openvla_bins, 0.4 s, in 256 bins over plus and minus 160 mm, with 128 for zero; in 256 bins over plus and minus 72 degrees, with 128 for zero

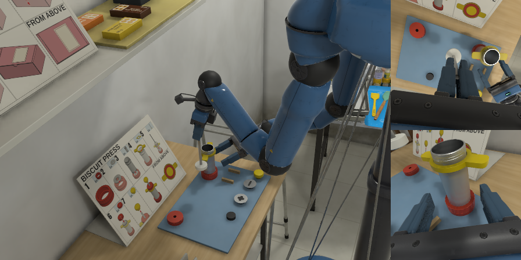R 101 106 1718, -87 49 -4, -32 -52 79, 76. L 8 17 1500, -17 76 63, 35 -56 76, 9. Base. Camera 1165, -8 -82 -57

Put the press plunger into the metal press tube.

128 128 128 128 128 128 206 143 72 178 129 141 138 1 128 128 128
